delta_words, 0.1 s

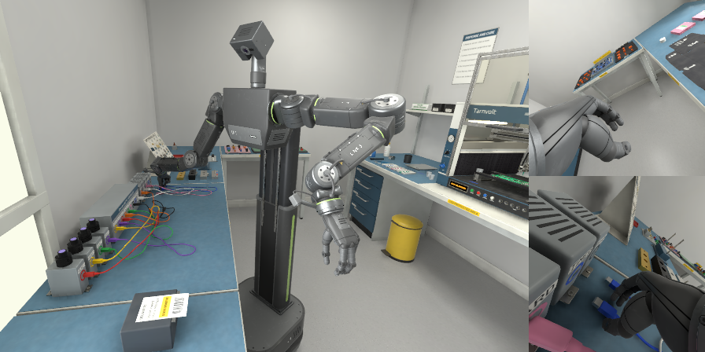R -615 574 1480, -9 100 0, -4 0 100, 28, tips 13 19 105, 20 59 105, 5 59 105, -8 34 56, -18 33 50. L 170 362 485, -7 100 -4, -50 0 87, 26, tips 13 -20 104, 20 -59 106, 5 -59 105, -8 -34 56, -18 -33 50. Base. Camera 1394, 1 31 95, 100 -4 0

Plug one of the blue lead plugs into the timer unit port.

R down 8 tipaway 0 close 1t500500500m500500500r500500500l500500500 L right 0 B500500500
